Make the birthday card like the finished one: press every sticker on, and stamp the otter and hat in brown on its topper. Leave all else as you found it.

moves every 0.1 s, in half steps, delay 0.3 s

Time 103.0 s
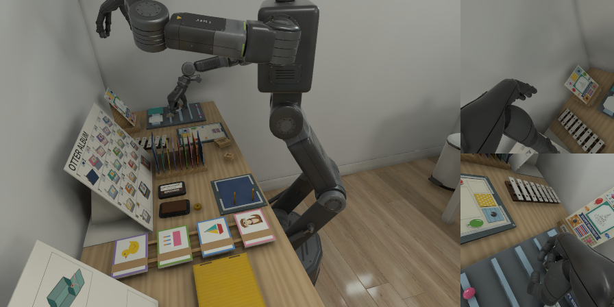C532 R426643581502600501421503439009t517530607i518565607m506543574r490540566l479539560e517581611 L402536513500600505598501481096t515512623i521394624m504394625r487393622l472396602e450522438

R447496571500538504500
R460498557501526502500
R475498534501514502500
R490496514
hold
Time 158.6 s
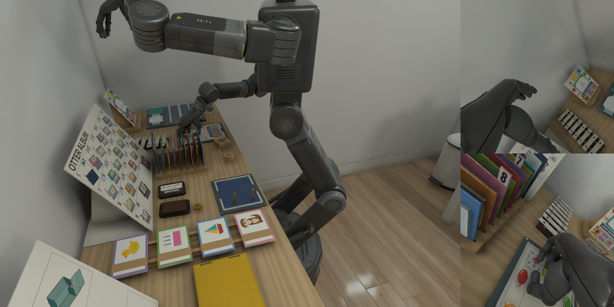C532 R449650521499600500403500475008t518530606i518563608m506544573r490541563l479539558e532611579 L402536513500600506598502481096t515512623i521394624m504394625r487393622l472396602e450522438

Ri499501502r500499501
Ri499502503r500499501
hold
Ri499503503
R505498504i499503503
R504482512
R501468531i499503503
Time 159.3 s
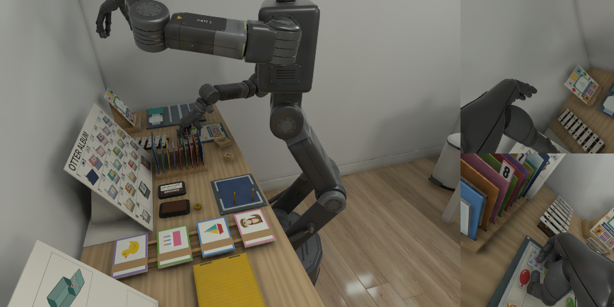C532 R449651521499600500403499475007t518530606i518562606m506543574r490540566l479539559e532611579 L402536513500600506598501481096t515512623i521394624m504394625r487393622l472396602e450522438

R497458558502500499500i500501500
R497464585504500500500i500499499
R497474603505500502500
R497486610507500501500i500499499
R496494613508500503500i500499499
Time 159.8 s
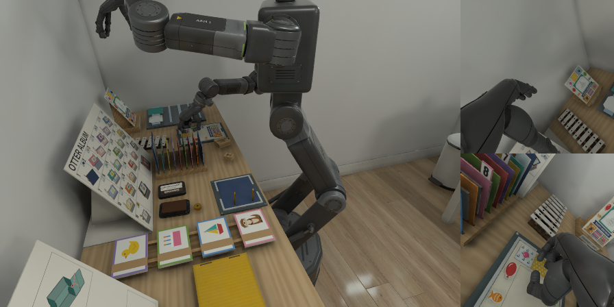C532 R448644532500600502403500475009t518530606i517565609m506544574r490540566l479539559e532607587 L402536513500600506598501481096t515512623i521394624m504394625r487393622l472396602e450522438

R497496612508502503500
R498498614508502503500
R496498613508500503500
R496498613510500502500
R497498612510500502500
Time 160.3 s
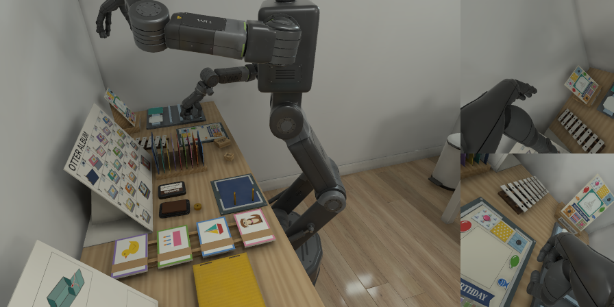C532 R447643561498600508403500476008t518530606i518564608m506544574r490540566l479539559e539596604 L402536513500600506598501481096t515512623i521394624m504394625r487393622l472396602e450522438

R497496612510500502500
R496496613508500503500
R496496613508502503500
R497498612508502503500
R497498603
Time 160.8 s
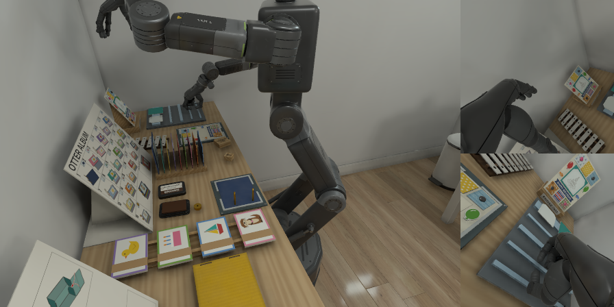C532 R446643590496599515403500476008t518530606i518564608m506544574r490540566l479539559e544583615 L402536513500600505598501481096t515512623i521394624m504394625r487393622l472396602e450522438

R497496590505500502500
R498496569
R500498543
R501498520
hold
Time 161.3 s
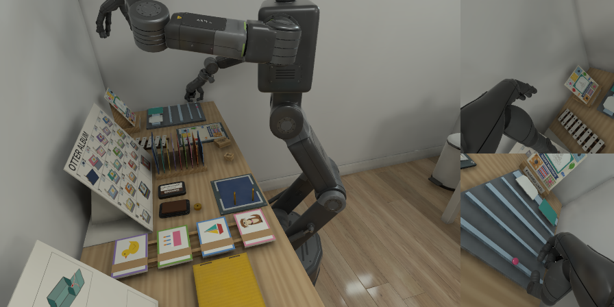C532 R445643615495598520403500476008t518530606i518564608m506544574r490540566l479539559e545574621 L402536513500600505598501481096t515512623i521394624m504394625r487393622l472396602e450522438

hold
hold
hold
R502496495
hold
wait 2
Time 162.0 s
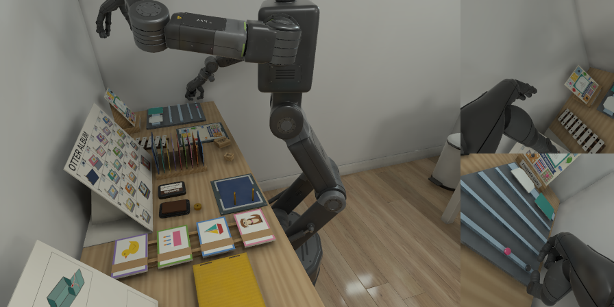C532 R445643618495598520403500477008t518530606i518564608m506544574r490540566l479539559e545573621 L402536513500600505598501481096t515512623i521394624m504394625r487393622l472396602e450522438

R503512496
R502524495
R502526495
R501518497
R502510499
hold
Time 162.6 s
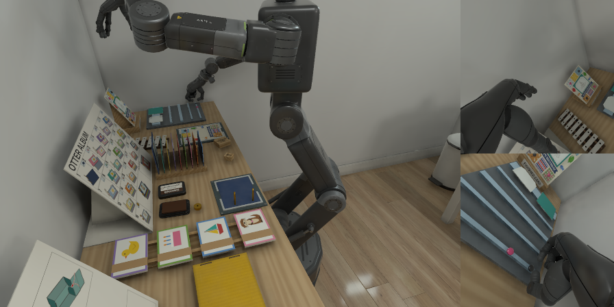C532 R445646617495598520403500476008t518530606i518564608m506544574r490540566l479539559e544576620 L402536513500600505598501481096t515512623i521394624m504394625r487393622l472396602e450522438

hold
hold
Rt500502500i500497500
Rt500505500i501495500
R501498497i501495500
Ri501495500
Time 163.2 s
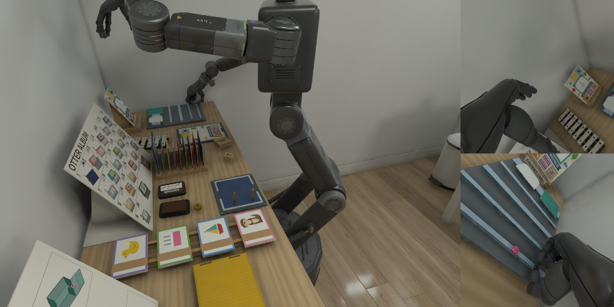C532 R445648617495598520403500477008t518530606i518563608m506544574r490540566l479539559e544576620 L402536513500600505598501481096t515512623i521394624m504394625r487393622l472396602e450522438

Rt500499500i500495500
Rt500497500i500495500
Rt500500499i500498499
Rt500502498i500497497m500500497r500500497l500501498
Rl501500497
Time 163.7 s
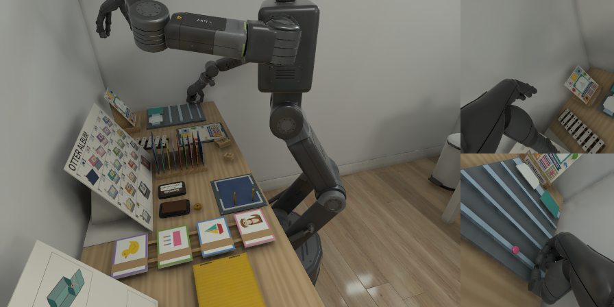C532 R444648617495598520403500476002t518533607i518557609m506544574r490540566l479539559e544577620 L402536513500600505598501481096t515512623i521394624m504394625r487393622l472396602e450522438

Rt501504499i501496498m500500497r500500497l501500497
Rt500503499m500500497r500500497l501501498
Rm500500497r500500497l500500498
R503496496m500500497l500500498
R503486494m500500497r500501498l500501498
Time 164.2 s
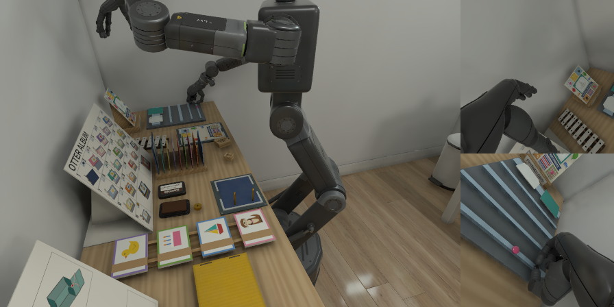C532 R445648617495598520403500477002t518533607i519557608m506544570r490540562l479539556e544577620 L402536513500600505598501481096t515512623i521394624m504394625r487393622l472396602e450522438

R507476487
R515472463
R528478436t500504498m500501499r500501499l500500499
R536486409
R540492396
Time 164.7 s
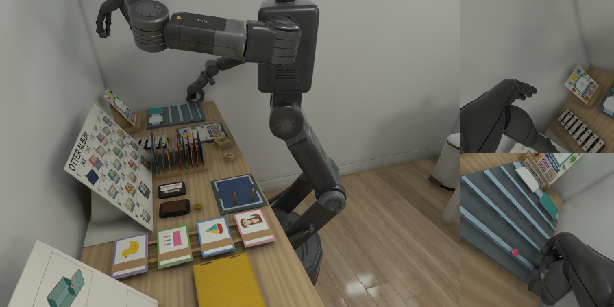C532 R446645614495598520403500477002t518533607i519557608m506544566r490541559l479541554e545575621 L402536513500600505598501481096t515512623i521394624m504394625r487393622l472396602e450522438

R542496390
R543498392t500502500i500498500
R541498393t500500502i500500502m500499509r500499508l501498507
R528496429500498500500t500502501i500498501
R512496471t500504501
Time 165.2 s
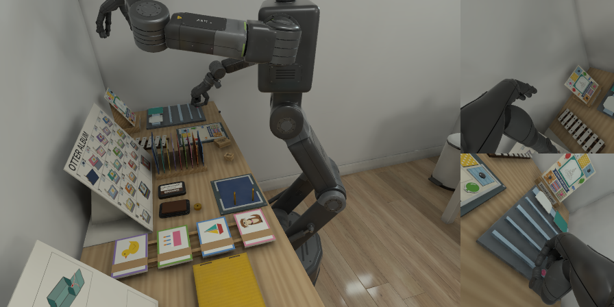C532 R455643589495598520403500477000t518537605i519553606m506545566r490542559l478541553e552581617 L402536513500600506598501481096t515512623i521394624m504394625r487393622l472396602e450522438

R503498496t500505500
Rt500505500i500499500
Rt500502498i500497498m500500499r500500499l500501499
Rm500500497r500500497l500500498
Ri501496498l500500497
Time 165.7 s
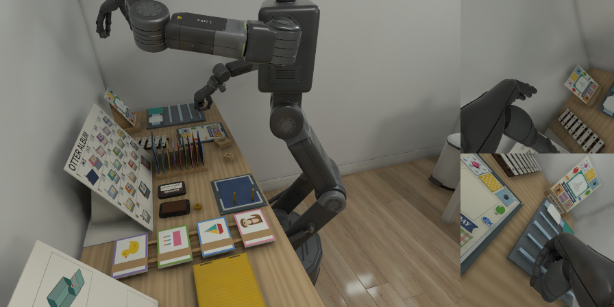C532 R459643581495598520403500476000t518541607i519552608m507544574r490541566l479539560e553585614 L402536513500600505598501481096t515512623i521394624m504394625r487393622l472396602e450522438

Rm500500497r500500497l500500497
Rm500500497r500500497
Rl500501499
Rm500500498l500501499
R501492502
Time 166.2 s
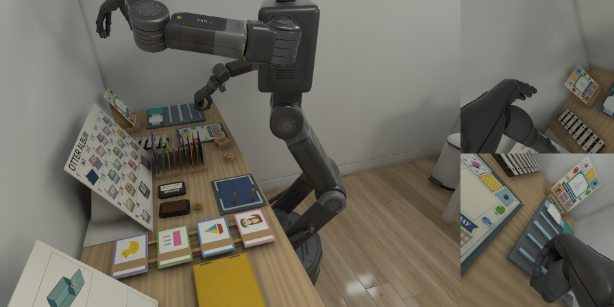C532 R459643581495598520403500476000t517540606i520551608m507544570r490541562l479539556e553585614 L402536513500600506598501481096t515512623i521394624m504394625r487393622l472396602e450522438

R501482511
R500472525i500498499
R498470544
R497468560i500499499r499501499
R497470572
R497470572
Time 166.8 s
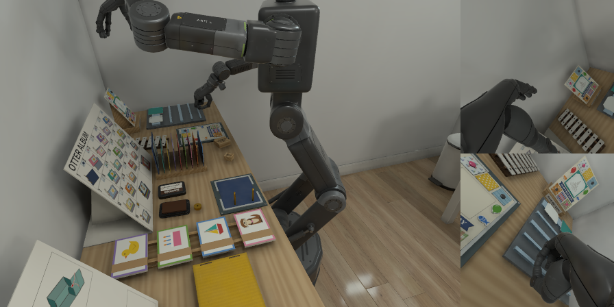C532 R459640584495598520403500476000t517540606i519551608m507544568r490541561l478540555e553579618 L402536513500600506598501481096t515512623i521394624m504394625r487393622l472396602e450522438

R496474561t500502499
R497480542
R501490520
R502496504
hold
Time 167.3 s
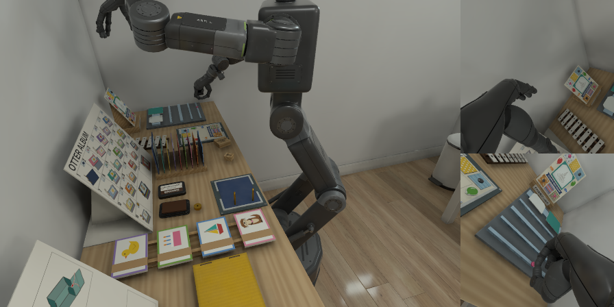C532 R457633601495598520403500476000t517540606i519551608m507544568r490541560l478540555e554565625 L402536513500600505598501481096t515512623i521394624m504394625r487393622l472396602e450522438

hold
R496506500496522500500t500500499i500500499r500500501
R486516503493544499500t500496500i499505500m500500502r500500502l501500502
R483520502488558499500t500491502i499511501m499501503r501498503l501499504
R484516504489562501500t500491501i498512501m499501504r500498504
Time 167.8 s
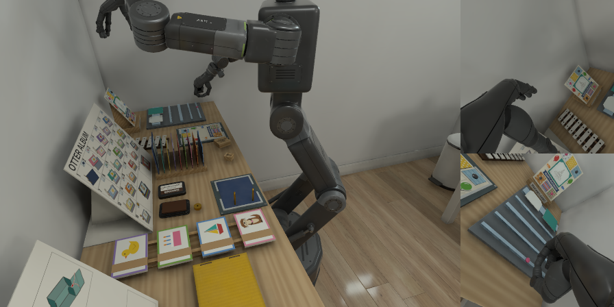C532 R457633603496598519402500480000t517539606i519551607m507544568r490541561l478540555e554566624 L402536513500600505598501481096t515512623i521394624m504394625r487393622l472396602e450522438

R487514505489564501500t500494500i499508500m500500502r500499503
R488514502490562503500m500500502l500500501
R488514502489562506500r500501501
R488516504489562506500m500500502
R487518505490560507500
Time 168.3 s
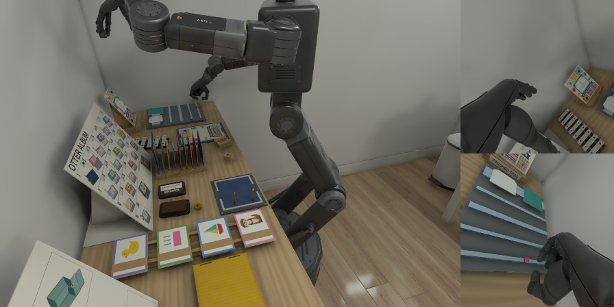C532 R453638604503600509405500532009t517530606i518564608m506544572r490540565l479539559e551586613 L402536513500600505598501481096t515512623i521394624m504394625r487393622l472396602e450522438

R484518504492556506500
R489512501496536505500
hold
hold
hold
